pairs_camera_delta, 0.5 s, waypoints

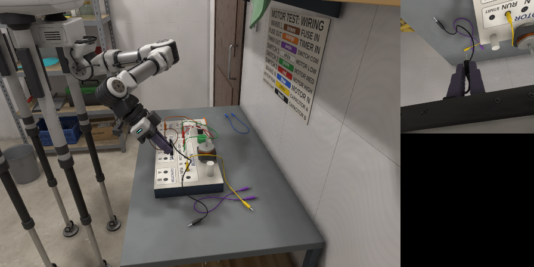R -96 43 766, 63 69 36, -5 -42 91, 10. Base. Camera 636, -1 -87 -50

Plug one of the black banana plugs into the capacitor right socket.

position x=-36 y=+56 z=+94 rotation rx=+3.7 ry=-4.2 rz=+0.1 grip=-9 | base forward=+0 left=+0 turn_left=+0.0
